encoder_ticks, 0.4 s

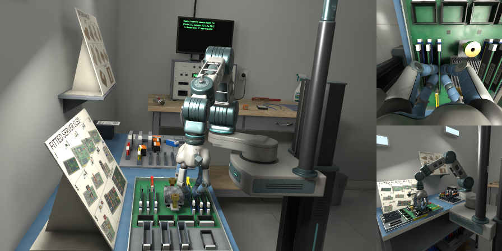R joints 30 -96 29 97 -1 54 112, 368 291 48, -1 0 -100, 71 -71 -1, 14, tips 0 -16 156, 17 0 157, 0 17 157, -15 0 157. Torso joints 575. Base. Camera 513 1277 486, -12 -97 -22, -99 11 7
2390,957,2374,3156,2039,2666,3317,14,0,-16,156,17,0,157,0,17,157,-15,0,157,575,0,0,2048

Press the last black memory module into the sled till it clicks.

2387,961,2361,3152,2038,2683,3317,14,0,-17,157,16,0,157,0,16,156,-16,0,157,575,0,0,2048
